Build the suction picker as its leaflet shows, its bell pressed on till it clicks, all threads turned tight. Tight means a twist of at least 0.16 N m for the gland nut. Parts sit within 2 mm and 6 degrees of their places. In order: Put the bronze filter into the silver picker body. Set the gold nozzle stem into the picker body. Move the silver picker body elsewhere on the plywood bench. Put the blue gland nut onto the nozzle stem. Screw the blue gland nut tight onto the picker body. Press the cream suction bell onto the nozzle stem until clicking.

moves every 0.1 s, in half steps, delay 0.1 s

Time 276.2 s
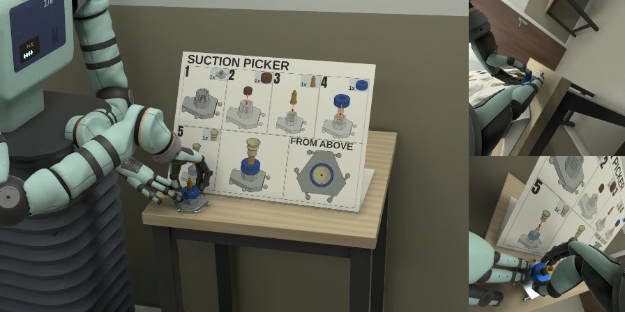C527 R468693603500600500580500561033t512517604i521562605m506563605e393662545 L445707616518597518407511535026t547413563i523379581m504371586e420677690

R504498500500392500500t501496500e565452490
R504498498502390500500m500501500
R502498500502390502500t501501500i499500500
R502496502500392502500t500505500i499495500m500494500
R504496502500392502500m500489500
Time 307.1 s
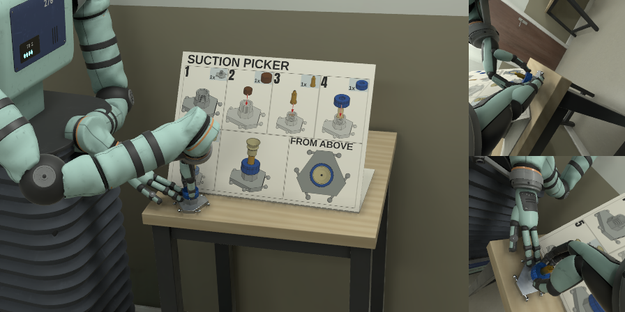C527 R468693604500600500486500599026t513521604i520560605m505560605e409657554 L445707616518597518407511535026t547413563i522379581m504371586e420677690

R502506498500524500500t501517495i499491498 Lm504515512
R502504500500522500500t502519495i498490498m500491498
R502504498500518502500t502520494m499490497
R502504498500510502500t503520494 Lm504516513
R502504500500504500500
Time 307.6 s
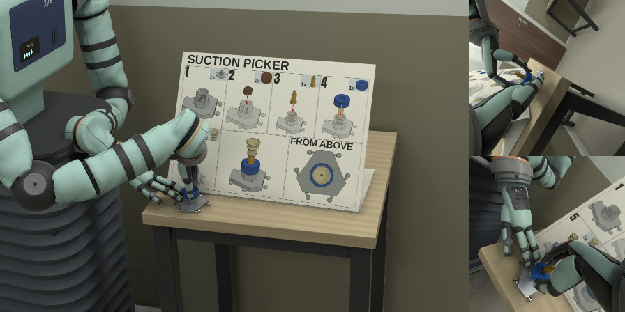C527 R468693604500600500504500600026t512521604i520560605m505560605e404660554 L445707616518597518407511535025t547413563i522379581m504372585e420677690

hold
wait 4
Rt502510498i499495499m500495499 Lm504515514
R502502498t500499500i500499500m500499500
Ri500501500m500501500
Rt500499500i500502500m500502500 Lm504514513
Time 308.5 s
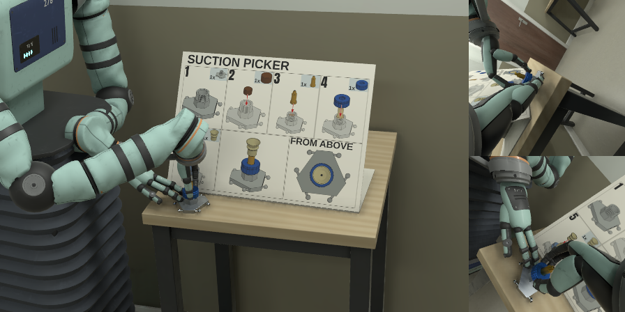C527 R468693604501600500505500600028t512519604i520560605m504560605e404661554 L445707616518597518407511535025t547413563i523379581m504371586e420677690

Rt500498500i500502500m500502500
Rt500497500i500503500m500503500
Rt500496500i500504500m500504500
Ri500503500m500503500
Rt500497500i500501500m500501500
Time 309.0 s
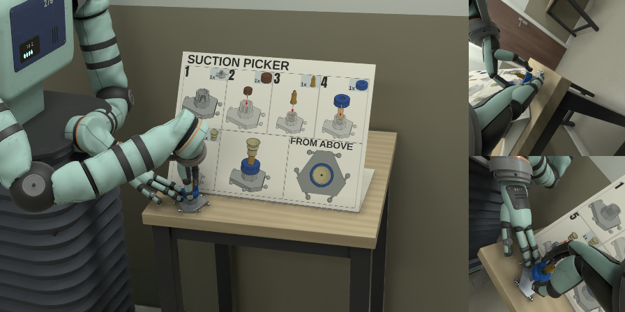C527 R468694603501600500505500600036t512516604i520565605m504565605e404661554 L445707616518597518407511535026t547413563i522379581m504371586e420677690

Rt501498500m501500500
hold
hold
hold
hold
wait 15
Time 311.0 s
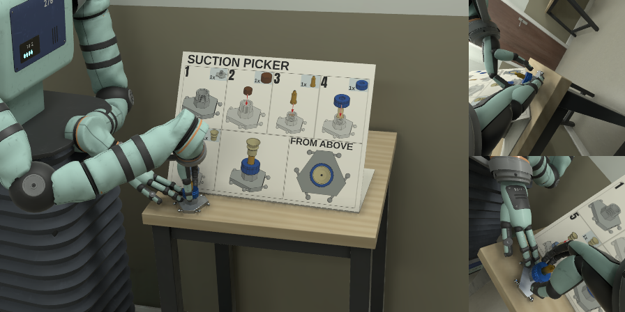C527 R468694604501600500505500600039t513514604i520565605m505565605e404661554 L445707616518597518407511535026t547413563i522379581m504371586e420677690

hold
hold
hold
Lm504515513
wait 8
Lm504514513
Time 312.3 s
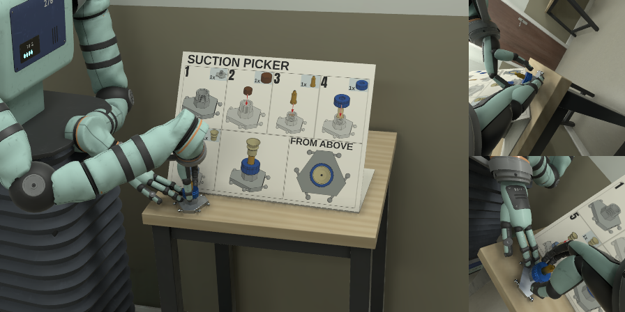C527 R468694604501600500505500600039t513514604i520565605m505565605e404661554 L445707616518597518407511535026t547413563i522379581m504371586e420677690

hold
hold
hold
hold
hold
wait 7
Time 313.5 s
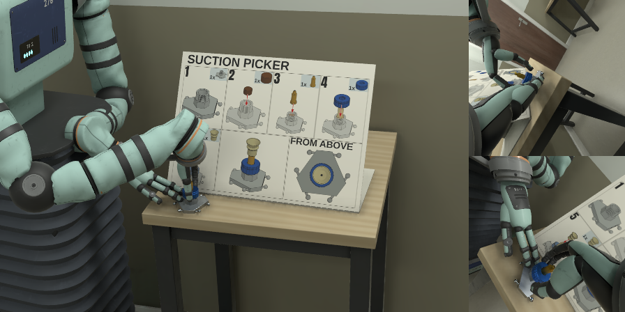C527 R468694604501600500505500600039t513514604i520565605m505565605e404661554 L445707616518597518407511535026t547413563i522379581m504371586e420677690

Lm504515513
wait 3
Rt500501500
Rt500506500i499497500m500497500
Rt500501500i500499500m500499500
Rt500507499i499496499m500496499
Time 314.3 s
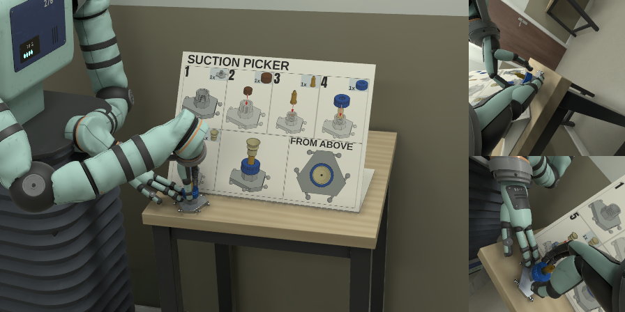C527 R468694604501600500505500600035t513516604i520564605m505564605e404661554 L445707616518597518407511535025t547413563i522379581m504371586e420677690

Rt500501500i500497500m500497500
Rt500503500i500495500m500495500
Rt500499501i500501501m500501501
Rt500505499i500498499m500498499 Lm504514513
Rt501513497i499495499m500494498
Rt502521494i499490498m500490497
R502500500500504502500t502519495
R502498500500518500500t502519495i499489498m499489497
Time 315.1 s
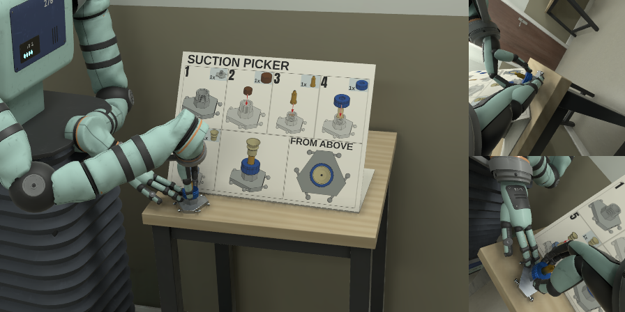C527 R468694603500600500505500600027t513521604i520560605m505561605e404661554 L445707616518597518407511535026t547413563i523379581m504371586e420677690

R502498500500532500500t502519494
R502498500500536500500t502520494
R502498500500536500500m500491497
R502500500500536500500e471518510
R504500500500532500500
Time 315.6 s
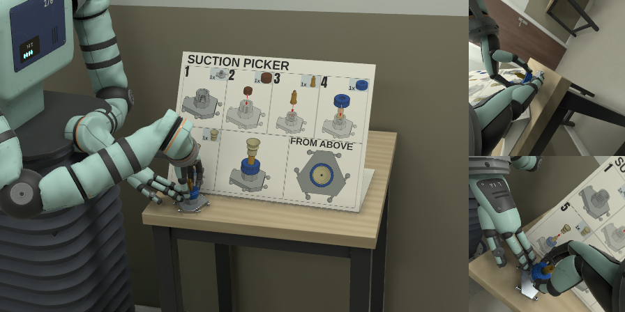C527 R468694604500600500535500594026t512521604i520560605m505560605e398664554 L445707616518597518407511535026t547413563i522379581m504371586e420677690

Lm504515513
R502498500500504500500
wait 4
Rt502513496i499493498m500494498
Rt500503500i500498500m500499500
Rt500499500i500501500m500501500
Rt500499500i500502500m500501500
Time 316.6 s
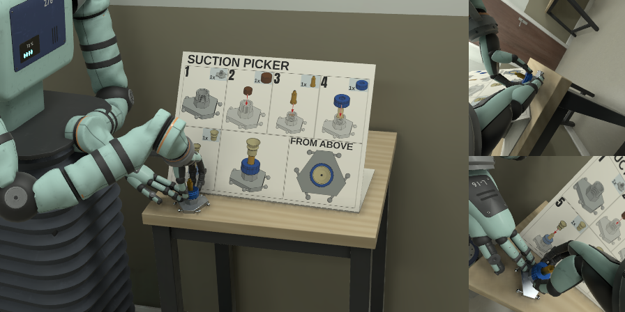C527 R468694604501600500545500589028t512519604i521560606m505560605e395666556 L445707616518597518407511535026t547413563i523379581m504371586e420677690

Rt500499500i500502500m500502500
Rt500498500i500503500m500503500
Rt500495500i500504500m500505500
Ri499503500m500503500
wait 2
Rm501500500
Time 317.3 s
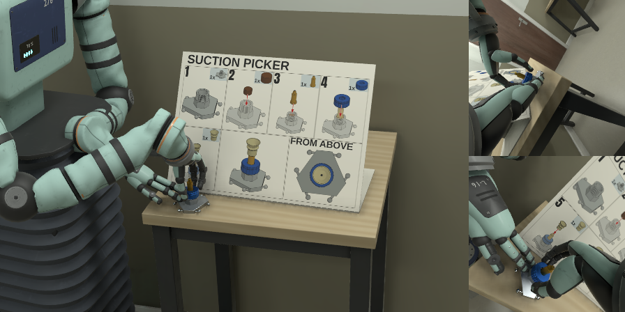C527 R468693604501600500545500589038t512514604i520565605m505565605e395666556 L445707616518597518407511535025t547413563i523379581m504371586e420677690

Rt501500500
hold
Lm504514513
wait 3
Ri500499500
Rt500505500i500497500m500498500
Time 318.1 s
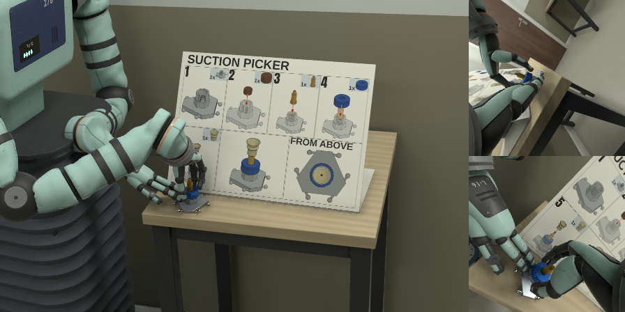C527 R468693604501600500545500589039t513514604i520565605m506565605e395666556 L445707616518597518407511535026t547413563i523379581m504371586e420677690

Rt500503500m500497500
Rt500508500i500495500m500492500
Rt500504500i500495500m500495500
Rt500504500i500495500m500495500
Rt500504499i500497499m500498499
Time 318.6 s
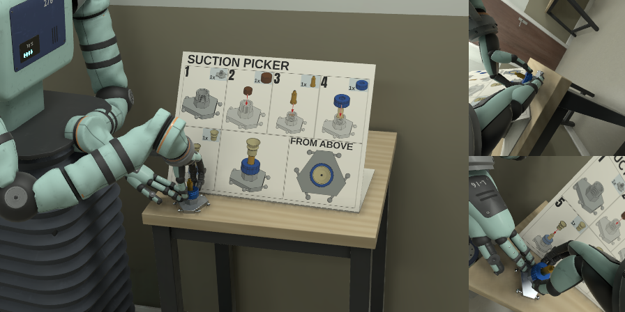C527 R468693604501600500545500589029t513518605i520561606m506560606e395666556 L445707616518597518407511535026t547413563i523379581m504371586e420677690

Rt501512497i499494498m499494498
Rt502520494i499490497m499491496
R502500498t502518495i499491498m499492497 Lm504515512
R502500498500504500500t501514497i499492499m500493498
R502500500500520502500
R502500500500536502500 Lm503516513
R502500500500544500500
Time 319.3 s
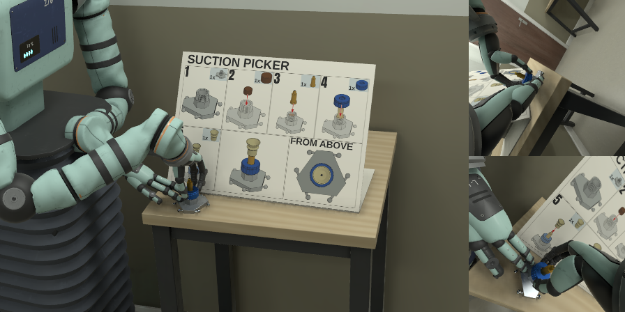C527 R468694604500600500554500584027t512520604i520560605m505559605e394667556 L445707616518597518407511535025t547413563i523379581m504372585e420677690

R502500500500544500500t502516496i499491498m500493498e470522526
R502500500500542500500t502515496i499492498
R502500500500538500500t503517496i498491498m500492498
R504500498500524500500t503519494i498490497
Rt503521493i498489497m500490497
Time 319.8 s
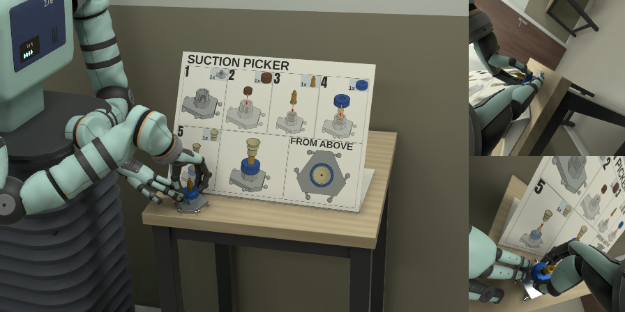C527 R468694604500600500582500557026t512520604i520559605m505559605e387672562 L445707616518597518407511535025t547413563i523379581m504372585e420677690

Rt502515496i499492498m500494498 Lm503515514
Rt502517496m500493498
Rt502515496m500494498
Lm503514514
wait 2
R502500500t501511498i499495499m500496499 Lm503514513
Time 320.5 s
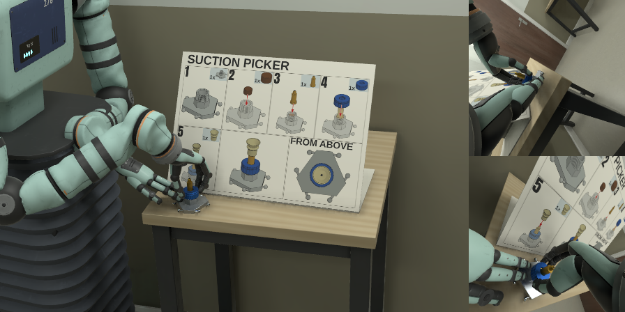C527 R468694604500600500583500556026t513520604i520559605m505559605e386672563 L445707616518597518407511535026t547413563i523379581m504371586e420677690

Rt500503500i500498500m500499500
Rt500499500i500501500m500501500
Rt500499500i500501500m500501500 Lm503513512
Rt500498500i500502500m500502500 Lm503514512
Rt500498500i500503500m500502500
Rt500495500i500505500m500505500
Rt500496500i500503500 Lm503514512
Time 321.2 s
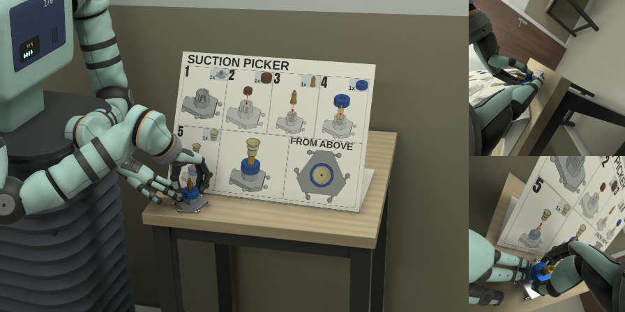C527 R468694604500600500583500556033t513517605i521563605m505562605e386672563 L445707616518597518407511535026t547413563i522379581m504371585e420677690

Ri499502500m500503500
Rt500499500
Lm503515513
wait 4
Lm503515514
R502500498500490500500
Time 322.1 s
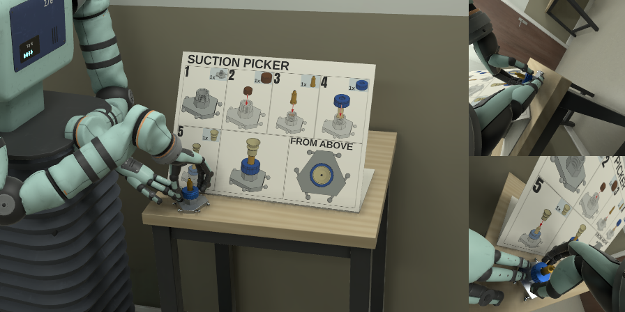C527 R468694604500600500583500556039t512513605i520565605m505565605e386672563 L445707616518597518407511535025t547413563i523379581m504371585e420677690

R502500500500452500500
R504500500500416500500e551466455
R504500498500404502500 Lm503515513
R504498498500402502500e572454474
R504498498502400502500
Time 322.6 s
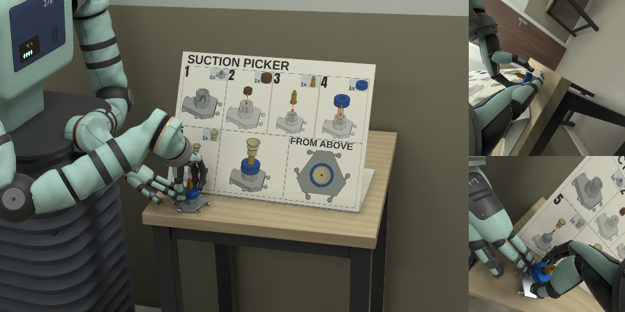C527 R468694604501600499543500590039t513513605i520565605m505565605e395666555 L445707616518597518407511535026t547413563i522379581m503371586e420677690

R504498500502408502500
R504496500502446500500
hold
R500498500500498502500
hold
